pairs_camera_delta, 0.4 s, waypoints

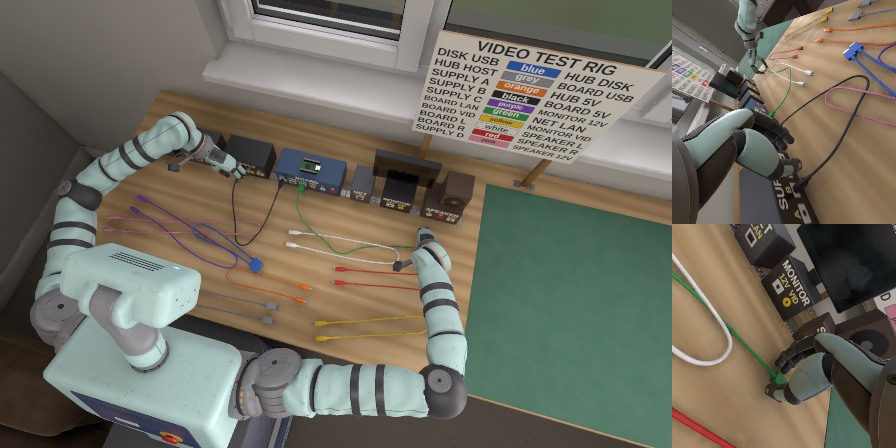R 241 66 1069, 16 39 91, 10 -92 38, 24, tips 12 21 104, 20 58 105, 6 57 105. L -290 -135 1076, 3 32 95, -97 -24 11, 21, tips 13 -22 104, 20 -55 105, 6 -56 105. Base. Camera 1792, -1 -38 -93

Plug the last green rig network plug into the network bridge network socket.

R: position x=+2 y=+0 z=+1 grip=+1 thumb thumb_x=+0 thumb_y=+0 thumb_z=+0 index index_x=+0 index_y=+0 index_z=+0 middle middle_x=+0 middle_y=+1 middle_z=+0 | L: position x=+0 y=+0 z=+0 grip=+1 thumb thumb_x=+0 thumb_y=+0 thumb_z=+0 index index_x=+0 index_y=-1 index_z=+0 middle middle_x=+0 middle_y=+0 middle_z=+0 | base forward=+0 left=+0 turn_left=+0.0
